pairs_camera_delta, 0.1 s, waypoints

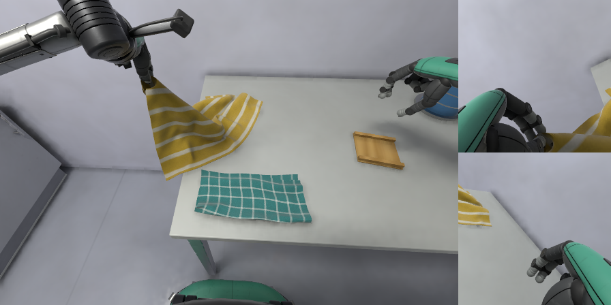R 374 -114 455, -9 41 91, -35 -86 36, 38, tips 15 20 124, 24 74 125, 6 74 126, -10 40 66, -22 39 60. L -185 -168 451, -8 41 91, 28 89 -37, 0, tips 16 -42 122, 24 -56 125, 6 -54 124, -10 -43 56, -22 -42 51. Base. Head 3 46. Camera 489, -1 -62 -79

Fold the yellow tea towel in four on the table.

R: position x=-52 y=+14 z=+3 rotation rx=-3.2 ry=+3.3 rz=+2.9 grip=+4 thumb thumb_x=+0 thumb_y=-3 thumb_z=+0 index index_x=+0 index_y=+1 index_z=+0 middle middle_x=+0 middle_y=+2 middle_z=+0 ring ring_x=+0 ring_y=+1 ring_z=-1 little little_x=+0 little_y=+0 little_z=-1 | L: position x=-6 y=+0 z=+16 rotation rx=-1.0 ry=+3.4 rz=+3.5 grip=+1 thumb thumb_x=+1 thumb_y=-12 thumb_z=-5 index index_x=-1 index_y=+7 index_z=-2 middle middle_x=+0 middle_y=+6 middle_z=-3 ring ring_x=+0 ring_y=+0 ring_z=+0 little little_x=+1 little_y=+1 little_z=+0 | base forward=+0 left=+0 turn_left=+0.0 | head pan=+0.6 tilt=-0.7
